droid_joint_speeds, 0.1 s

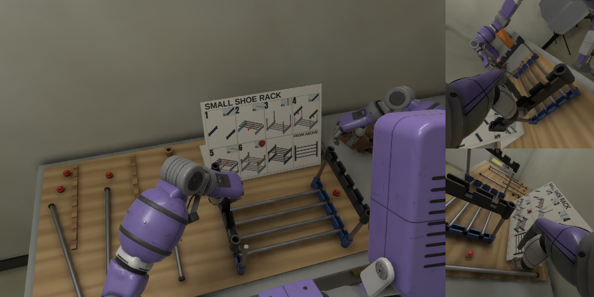R joints 105 51 -64 75 105 -78 -50, 583 -243 167, 0 0 -100, 34 94 -1, 11, tips 15 28 124, 15 65 126, 7 43 74, -10 40 66. L joints 95 71 -44 119 111 -79 -47, 426 212 240, 22 1 -97, 0 100 1, 7, tips 16 -31 124, 17 -63 126, 7 -45 63, -10 -43 56. Torso joints 389. Base. Camera 18 352 982, 60 -19 -77, -26 -96 3

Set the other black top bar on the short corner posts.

[0.00, 0.00, 0.00, -0.01, 0.00, 0.00, -0.01, 0.89, 0.000, 0.000, 0.000, 0.000, 0.000, 0.000, 0.000, 0.000, 0.000, 0.000, 0.000, 0.000, 0.05, -0.18, -0.02, 0.14, -0.14, 0.02, 0.24, 1.00, 0.000, 0.000, 0.000, 0.000, 0.000, 0.000, 0.000, 0.000, 0.000, 0.000, 0.000, 0.000, 0.000, 0.000, 0.000, 0.00]
